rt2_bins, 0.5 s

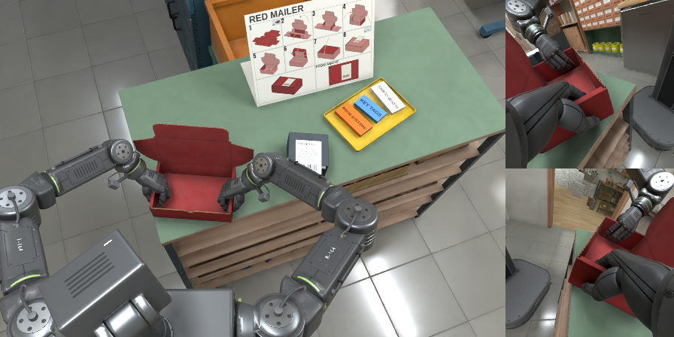R 441 -121 27, -33 1 -94, 10 100 -2, 4, tips 13 35 103, 17 51 104, 4 52 104, -10 52 102, -23 55 92. L 463 99 23, -33 6 -94, 10 99 3, 4, tips 13 -30 104, 19 -46 104, 3 -46 104, -10 -46 102, -23 -47 92. Base. Camera -29 -146 1246, 44 -3 -90, -1 -100 2

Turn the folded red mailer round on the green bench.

0 164 136 135 127 128 132 253 128 128 128 128 128 128 128 128 128 128 128 128 128 127 127 161 136 136 128 128 132 255 127 138 136 128 123 131 128 124 130 128 127 129 128 128 128 128 128 128
